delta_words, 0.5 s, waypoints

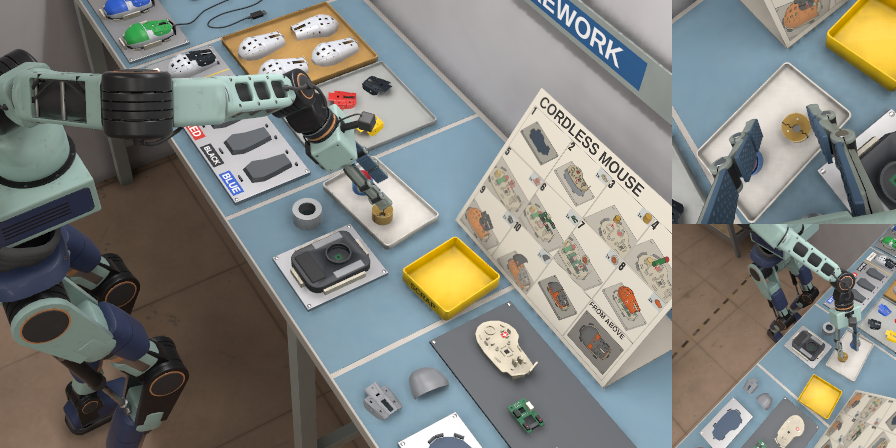R 81 1254 1184, 56 83 4, 8 -1 -100, 56. Camera 1334, 0 75 66, 100 0 0

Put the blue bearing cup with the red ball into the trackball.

R left 30 down 2 away 64 ccw 7
